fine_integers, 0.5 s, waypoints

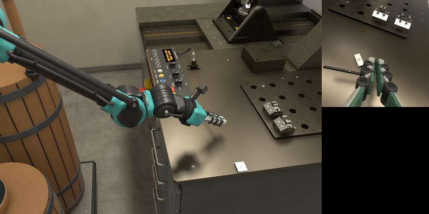R 115 771 55, -18 80 -58, 98 22 0, 4. Camera 773 464 709, -75 12 -65, 16 99 0
11507,77081,5499,-14325,-17853,-7444,402

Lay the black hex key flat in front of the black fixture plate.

7229,87530,4263,-14085,-17870,-7422,0
